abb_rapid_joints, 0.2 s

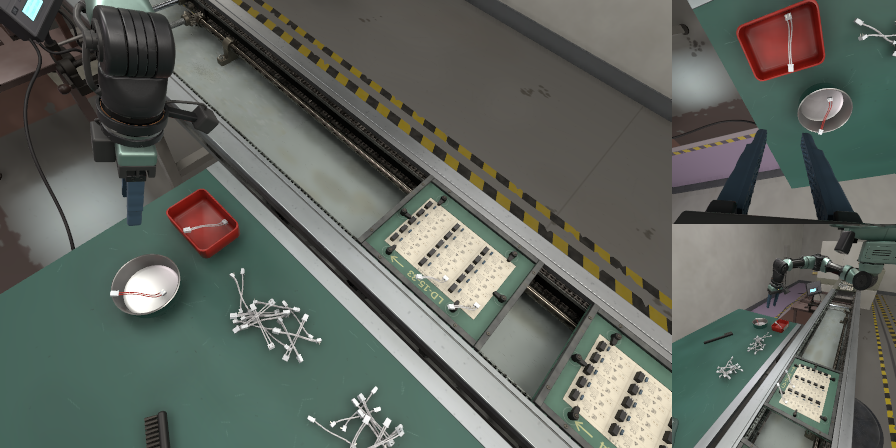R joints 22 100 -90 96 80 -90 96, 537 169 137, 32 -11 -94, 38 93 2, 40. Torso joints 448. Camera 570 541 604, -42 -29 -86, -70 71 11
MoveAbsJ [22.3,100.0,-89.7,95.8,80.0,-90.1,96.2], vmax, fine, tool0;
g_MoveTo 40.0;
Set_torso [447.6];

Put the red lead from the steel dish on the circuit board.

MoveAbsJ [14.6,97.4,-94.3,88.3,72.7,-88.2,102.7], vmax, fine, tool0;
